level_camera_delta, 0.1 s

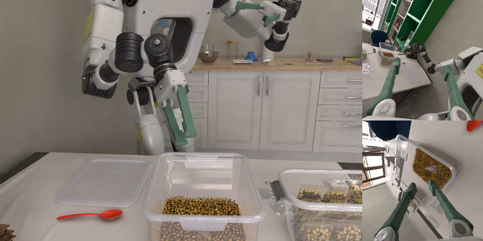R 6 266 749, 27 76 -59, -43 64 64, 36. L 267 -29 1270, -70 7 -71, -67 -42 62, 124. Camera 482, 0 29 96, 100 1 0

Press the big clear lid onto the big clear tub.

R476500528501501499491 L500500500
